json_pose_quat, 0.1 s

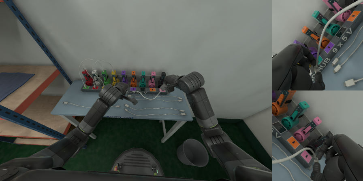R 495 -175 143, 16 -7 -98, 96 24 14, 1, tips 18 35 106, 19 57 108, 6 45 63, -10 43 56, -22 41 51. L 454 105 110, 22 13 -97, -95 26 -18, 4, tips 18 -34 106, 18 -60 108, 6 -45 62, -10 -42 56, -22 -42 51. Base. Camera 91 4 579, 65 4 -76, 5 -100 0
{"right": {"position": [0.495, -0.175, 0.143], "rotation": [0.086, 0.618, 0.781, 0.024], "gripper": 0.001, "thumb": [0.018, 0.035, 0.106], "index": [0.019, 0.057, 0.108], "middle": [0.006, 0.045, 0.063], "ring": [-0.010, 0.043, 0.056], "little": [-0.022, 0.041, 0.051]}, "left": {"position": [0.454, 0.105, 0.110], "rotation": [0.125, -0.606, 0.785, -0.015], "gripper": 0.004, "thumb": [0.018, -0.034, 0.106], "index": [0.018, -0.060, 0.108], "middle": [0.006, -0.045, 0.062], "ring": [-0.010, -0.042, 0.056], "little": [-0.022, -0.042, 0.051]}, "base": [0.000, 0.000, 0.000]}

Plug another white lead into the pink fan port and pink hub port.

{"right": {"position": [0.516, -0.152, 0.168], "rotation": [0.028, 0.633, 0.768, 0.088], "gripper": 0.000, "thumb": [0.019, 0.043, 0.102], "index": [0.020, 0.049, 0.104], "middle": [0.006, 0.044, 0.063], "little": [-0.021, 0.041, 0.051]}, "left": {"position": [0.459, 0.091, 0.124], "rotation": [0.074, -0.631, 0.769, -0.071], "gripper": 0.000, "thumb": [0.019, -0.041, 0.103], "index": [0.020, -0.051, 0.103], "ring": [-0.011, -0.042, 0.056], "little": [-0.021, -0.042, 0.051]}}
